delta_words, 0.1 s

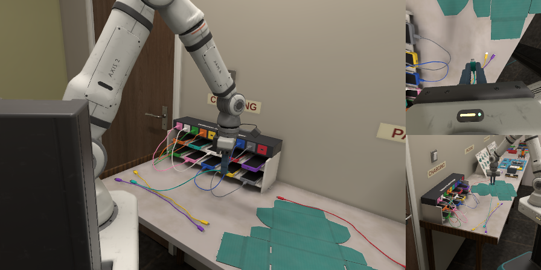R 96 352 720, 0 100 0, -24 0 -97, 11. Base. Camera 537, 2 31 95, 100 -7 0

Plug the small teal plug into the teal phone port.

R left 25 up 50 away 30 ccw 9 close 10
